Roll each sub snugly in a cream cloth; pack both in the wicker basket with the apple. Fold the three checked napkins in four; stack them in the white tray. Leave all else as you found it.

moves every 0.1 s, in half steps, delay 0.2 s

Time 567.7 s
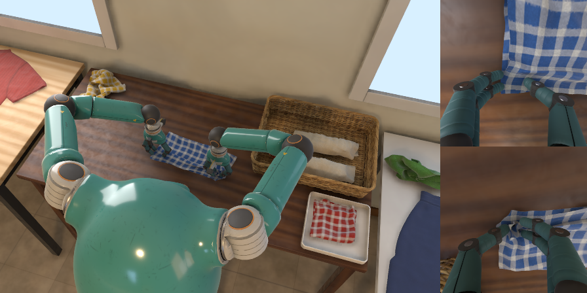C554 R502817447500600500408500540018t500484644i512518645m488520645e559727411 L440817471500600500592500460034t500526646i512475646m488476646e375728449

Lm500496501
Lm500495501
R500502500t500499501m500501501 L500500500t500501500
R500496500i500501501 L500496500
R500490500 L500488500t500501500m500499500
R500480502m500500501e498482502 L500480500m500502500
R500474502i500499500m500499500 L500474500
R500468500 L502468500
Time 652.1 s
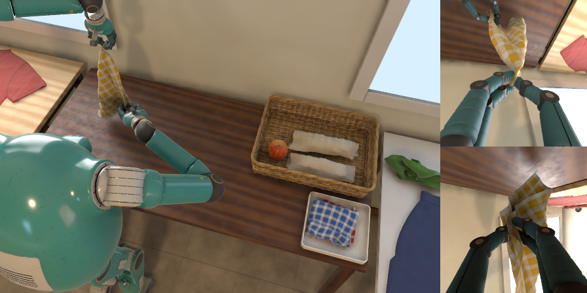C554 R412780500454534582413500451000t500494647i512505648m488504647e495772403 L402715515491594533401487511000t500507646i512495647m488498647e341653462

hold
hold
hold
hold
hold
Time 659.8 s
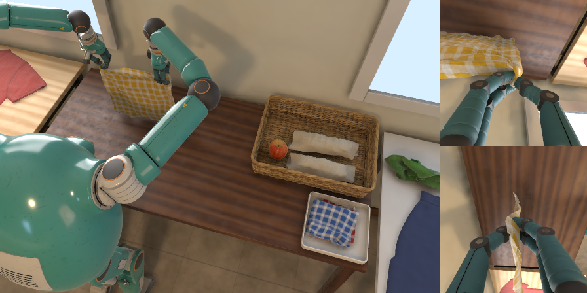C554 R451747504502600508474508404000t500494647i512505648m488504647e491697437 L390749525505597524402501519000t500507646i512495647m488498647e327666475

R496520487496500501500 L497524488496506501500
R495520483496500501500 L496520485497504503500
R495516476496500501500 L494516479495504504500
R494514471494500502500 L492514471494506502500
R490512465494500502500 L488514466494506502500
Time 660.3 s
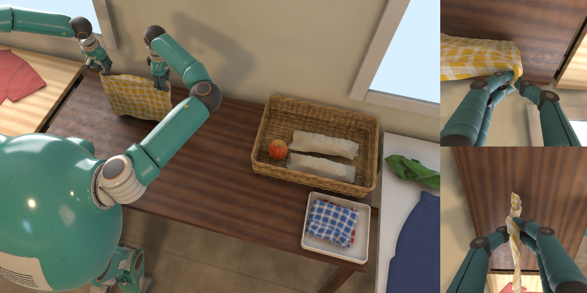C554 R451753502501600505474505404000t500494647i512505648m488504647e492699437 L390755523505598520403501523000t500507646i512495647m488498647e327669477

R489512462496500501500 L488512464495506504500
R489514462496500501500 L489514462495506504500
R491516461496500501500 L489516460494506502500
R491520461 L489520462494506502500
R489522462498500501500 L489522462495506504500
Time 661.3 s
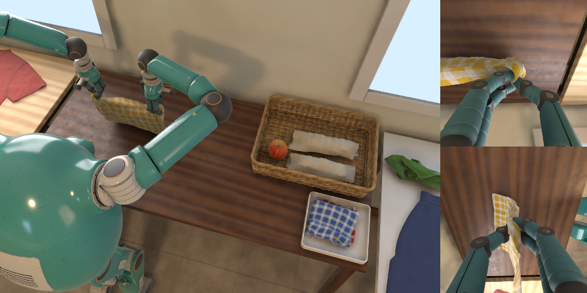C554 R445764481500600500474500404000t500494647i512505648m488504647e499703430 L384766502503600510406499533000t500507646i512494647m488498647e323668476

R495522476 L493522477496502501500
R497508488 L497508488
hold
R500500500
L500500500
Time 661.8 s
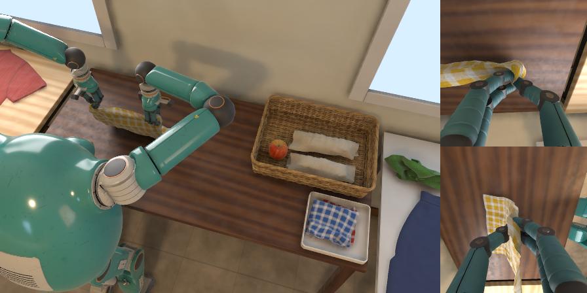C554 R443769475500600500473500404000t500494647i512505648m488504647e501704428 L382771496502600507407499536000t500507646i512494647m488497647e323669477

hold
E500505
R500500500 E500524
E500548
E500563
E500557
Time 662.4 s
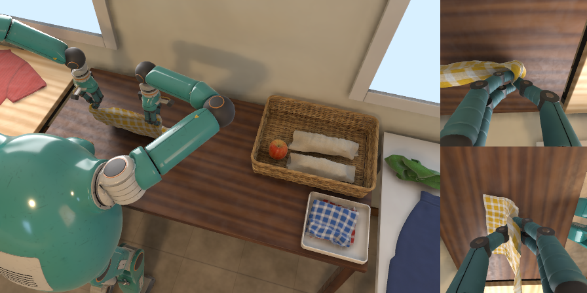C554 R443769475500600500473500404000t500494647i512505648m488504647e501704428 L382771496502600507407499536000t500507646i512494647m488497647e323669477

hold
hold
hold
hold
hold
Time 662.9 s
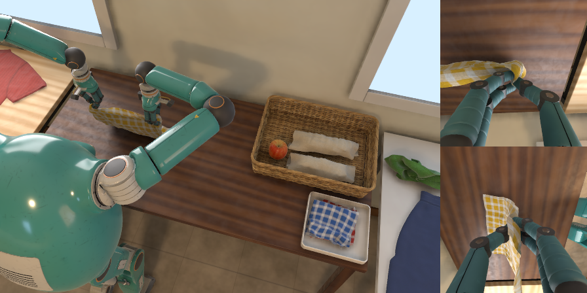C554 R443770475500600500474500404000t500494647i512505648m488504647e501704428 L382771496502600507407499536000t500507646i512494647m488497647e323669477

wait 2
R499510490498500501500 L497510490500502500500
R498520480496500501500 L497520482498504501500
R496532472494500502500 L497532474497506503500
R495540468494500502500 L496540470495506504500
R498546470492500502500 L497544474492506502500
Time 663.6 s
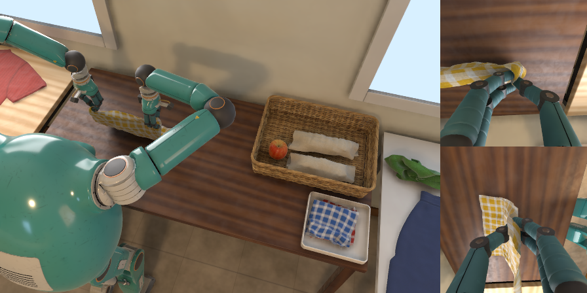C554 R443772472500600498474498404000t500494647i512505648m488504647e502706428 L382774493502600506407499538000t500507646i512494647m488497647e324669477

R499546475492500502500 L498544480494506502500
R501546487490500503500 L501544489496504501500
R503544495488500503500 L501544496496504501500
R504546501487500504500 L503544503
R505546505487500504500 L504542507
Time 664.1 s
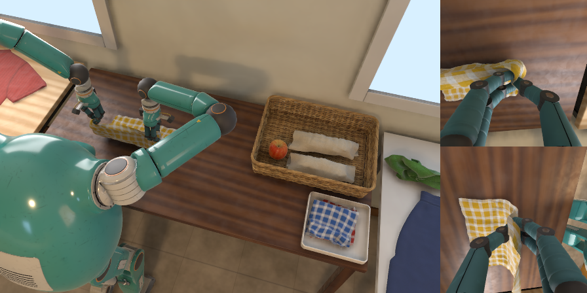C554 R442785466498600490474490404000t500494647i512505648m488504647e503712427 L382786488500600501409499542000t500507646i512494647m488497647e328675480

R506542507487500504500 L507538510
R507536509487500504500 L508534514500498500500
R509532516488500503500e485516515 L508530523500496500500
R511528526490500503500 L511526530500494500500
R514524534490500503500 L515522537500494500500
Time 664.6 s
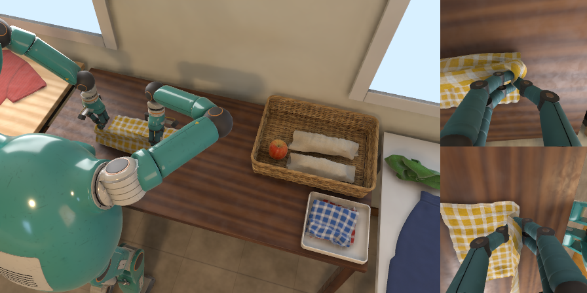C554 R444796468494597478474477406000t500494647i512505648m488504647e500720430 L383796490500600500409500542000t500507646i512494647m488497647e333683484

R514526535488500503500 L513524540500494500500
R515522537490500503500 L516520541502496499500
R512520536490500503500 L515518539502496499500
R512518534490500503500 L513518538500494500500
R511518532490500503500 L513518538500492500500
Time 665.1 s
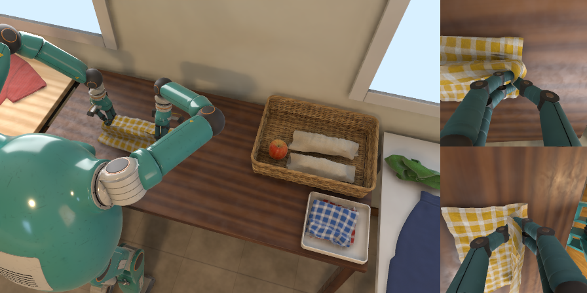C554 R447802476491594468475467409000t500494647i512505648m488504647e495725436 L387802501500600500407500537000t500507646i512494647m488497647e336691486

R513516532490500501500 L514516535502492499500
R513516532490500501500 L514516534502492499500
R511514532492500502500 L512514534500492500500
R511512530492500502500 L512514534500494500500
R509510524492500500500 L510510528499494498500
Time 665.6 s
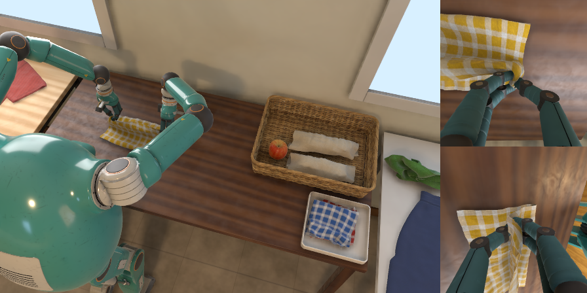C554 R450806485489590459476457413000t500494647i512505648m488504647e485731442 L391807510500600500405499530000t500507646i512494647m488497647e339699488

R505506517 L507508519
R503502510498500501500 L503504510502498499500
hold
hold
hold
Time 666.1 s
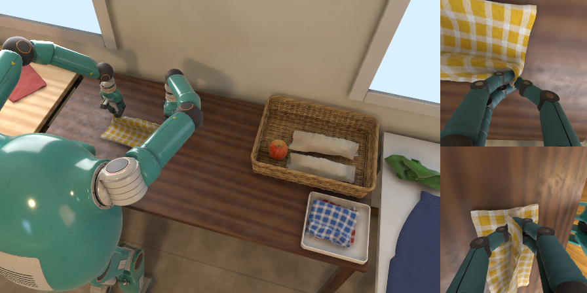C554 R452808490487588455477453415000t500494647i512505648m488504646e477734447 L392809516500600500404500526000t500507646i512494647m488497647e341704489

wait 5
R501504502502500499500 L499504502500498500500
R503508503504500499500 L501508504500494500500
R505514505506502498500 L501512504500492500500
R507516509509502495500 L502514506500490500500
R507516509511502495500 L502518506500490500500
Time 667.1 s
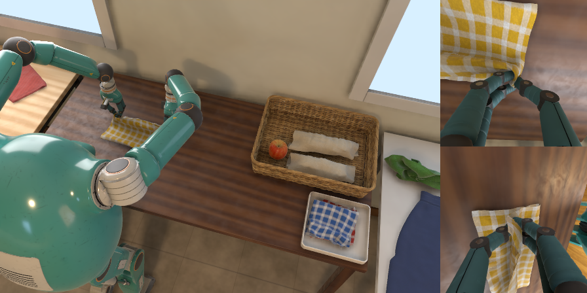C554 R452809490487589455477454414000t500494647i512505648m488504647e477734447 L392809516500600501403500525000t500507646i512494647m488497647e341705489

R504516507512502497500 L502518506500494500500
R505516505512502497500e515494494 L502518506
R504514505512502497500 L501516504
R504510505512502497500 L501514504
R503508503508502498500 L501510502
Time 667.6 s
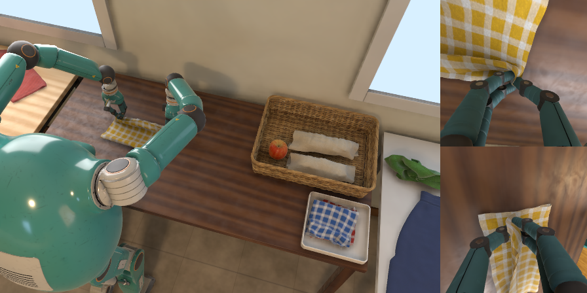C554 R454813492490593465473463411000t500494647i512505648m488504647e480735445 L393814518500600500402500518000t500507646i512494647m488498647e342709489

R502504501504500499500 L500506500
R500502500
hold
hold
hold
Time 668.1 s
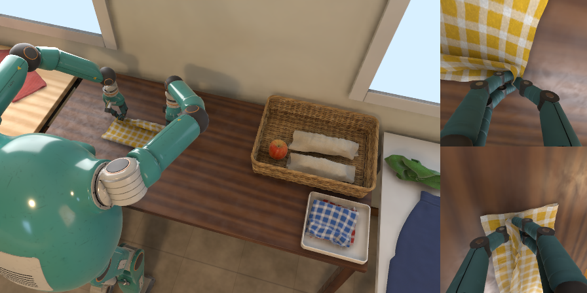C554 R454815493492595470472469409000t500494647i512505648m488504647e482734444 L393816518500600500402500518000t500507646i512494647m488498647e343711489

L500502500
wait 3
R501500504504500499500t500508496i500492496m500497498 L501502502t500495497i500504497m500505497
R502500506510500497500t500495498i500505498m500508500 Lt500504499i500495499m500495499
R502500506512500497500t500480499i500520499m500521500 L499502502t500514500i500486500m500484500
R504500505510500497500t500476500i500520499m500523501 L499500502t500517500i500483500m500480500
R502500508510500497500t500478500i500522500m500520500 L499498502500498500500t500515500m500482500
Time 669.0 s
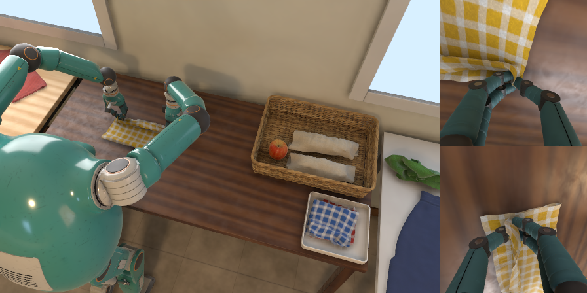C554 R454815494493596474472473408000t500493646i512506647m488507646e483734443 L393817518500600500402500518000t500508645i512493646m488496646e343711489

R502502508510500497500t500482500m500511500 L499500502m500490500
R502504506510500497500t500486500i500507500 Lt500503500m500496500
R504506505510500497500t500489500 L499500504
R504506505510500497500t500491501 Lt500499500
R504504505510500497500t500494501
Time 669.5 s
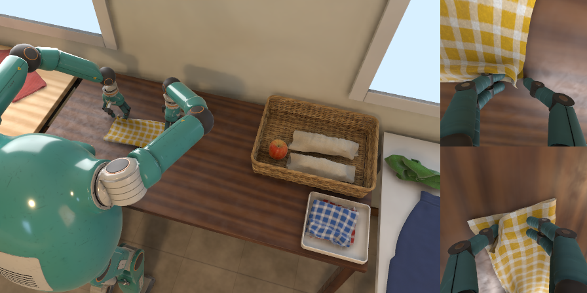C554 R455815496495598482471482406043t500470644i512529647m488529647e486732442 L392817519500600500402500517031t500525645i512478646m488477647e343712489

R504504507510500497500t500496501 L499500502
R502504508510500497500t500499501
R502504506510500497500t500500501 L499498502
R502502506510500499500t500502501 L499500502
R502502506510500499500t500502501
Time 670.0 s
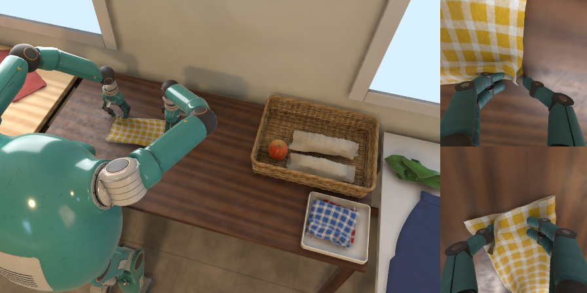C554 R456816498498600493471493405049t500463645i512530647m488530647e489731440 L392817519500600500402500517030t500524645i512477646m488477647e343712489

R502502506508500498500t500503500 L499500502
R501500504506500498500t500504500
R501500502502500499500t500502500i500498500m500499500
Rt500505499i500495499m500496499
Rt500501500i500501500m500501500
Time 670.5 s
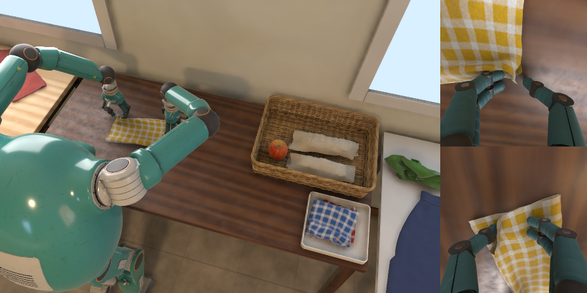C554 R456816499500600500470500404045t500467646i512530647m488530647e491731439 L392817520500600500402500517030t500524645i512477646m488477647e342712489

Ri500502500m500501500
Ri500503500
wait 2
R501494502 L500494500
R501488504 L501488502
R502480506 L502480506
